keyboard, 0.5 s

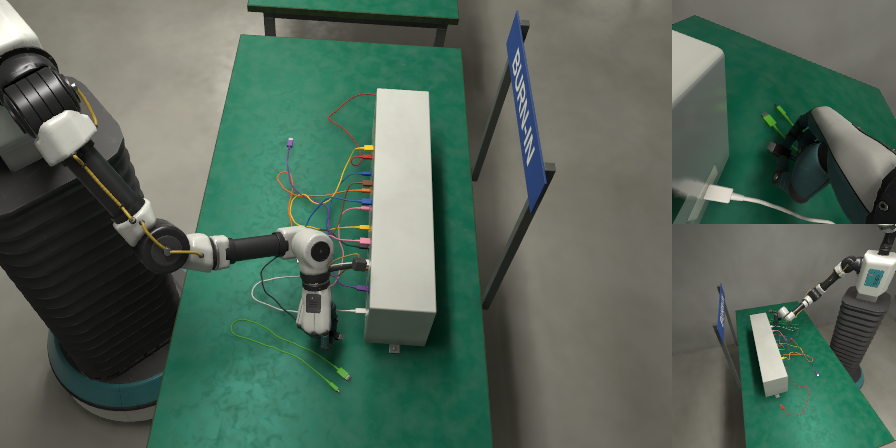R 33 1308 609, 28 96 -7, -22 0 -98, 4, tips 17 33 107, 18 60 109, 7 45 62, -10 42 56, -22 42 51. Base. Camera 1344, 3 82 57, 100 -3 0

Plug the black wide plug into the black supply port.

> d4 r63 w65 q7 j1 x4 thumb 2 8 -6 index 2 -7 -6 middle 0 0 1
